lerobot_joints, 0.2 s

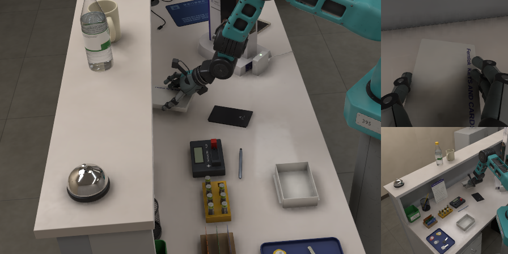R joints 63 63 101 2 -35 82, 316 -591 802, 34 -71 -62, -84 -52 14, 82, tips 0 -53 122, 19 44 123, 0 43 124, -19 53 122. Camera 1356 502 1894, -56 -54 -63, -66 75 -5
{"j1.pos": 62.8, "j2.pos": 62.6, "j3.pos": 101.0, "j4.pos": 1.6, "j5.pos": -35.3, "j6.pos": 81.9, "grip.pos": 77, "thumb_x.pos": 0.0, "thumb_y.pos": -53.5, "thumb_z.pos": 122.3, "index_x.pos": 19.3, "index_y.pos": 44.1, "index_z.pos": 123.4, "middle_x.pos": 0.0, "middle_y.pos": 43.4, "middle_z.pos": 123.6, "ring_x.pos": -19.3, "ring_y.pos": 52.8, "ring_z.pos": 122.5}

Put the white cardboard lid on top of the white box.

{"j1.pos": 64.4, "j2.pos": 56.1, "j3.pos": 110.4, "j4.pos": -7.8, "j5.pos": -37.7, "j6.pos": 70.2, "grip.pos": 64, "thumb_x.pos": 0.0, "thumb_y.pos": -47.9, "thumb_z.pos": 123.2, "index_x.pos": 19.3, "index_y.pos": 43.7, "index_z.pos": 123.4, "middle_x.pos": 0.0, "middle_y.pos": 43.0, "middle_z.pos": 123.6, "ring_x.pos": -19.3, "ring_y.pos": 42.4, "ring_z.pos": 123.8}
